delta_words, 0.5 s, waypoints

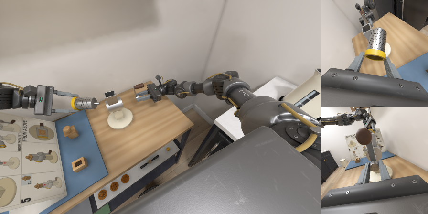R -125 499 478, -91 0 -41, -41 0 91, 25. L -380 412 359, 72 58 37, 0 53 -85, 58. Base. Camera 631, 0 77 63, 100 0 0

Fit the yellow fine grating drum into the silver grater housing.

R near 1 close 25 L left 16 down 72 near 3 tipnear 40 ccw 19 tipright 8 close 10 B500500500
